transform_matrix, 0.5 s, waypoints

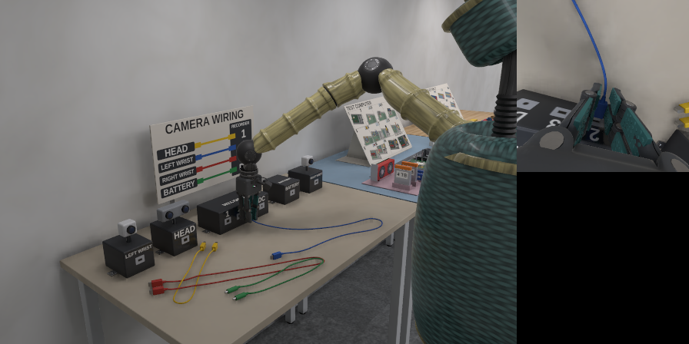R 834 -114 876, 5 1 -100, 4 100 1, 17. Base. Camera -122 969 1485, 61 -73 -30, -77 -63 -3
matrix: -0.998 0.043 0.049 0.834 0.043 0.999 0.008 -0.114 -0.049 0.010 -0.999 0.876; gripper: 0.017
base: 0.000 0.000 0.000

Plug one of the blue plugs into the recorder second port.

matrix: -0.998 0.043 0.056 0.850 0.043 0.999 0.003 -0.114 -0.056 0.006 -0.998 0.876; gripper: 0.000
